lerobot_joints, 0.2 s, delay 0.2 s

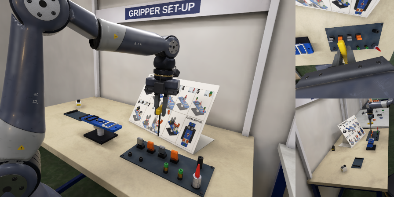R joints 24 20 74 1 87 -35, 453 -169 177, 0 1 -100, 20 -98 -1, 15. Torso joints 406. Base. Camera -42 -423 373, 82 51 -26, 54 -84 5
{"j1.pos": 23.7, "j2.pos": 19.8, "j3.pos": 74.0, "j4.pos": 0.8, "j5.pos": 86.5, "j6.pos": -35.2, "grip.pos": 14, "t1.pos": 405.6, "forward.pos": 0.0, "left.pos": 0.0, "turn_left.pos": 0.0}

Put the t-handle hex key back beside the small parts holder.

{"j1.pos": 33.7, "j2.pos": 29.3, "j3.pos": 63.4, "j4.pos": 0.5, "j5.pos": 87.7, "j6.pos": -93.8, "grip.pos": 0, "t1.pos": 405.6, "forward.pos": 0.0, "left.pos": 0.0, "turn_left.pos": 0.0}
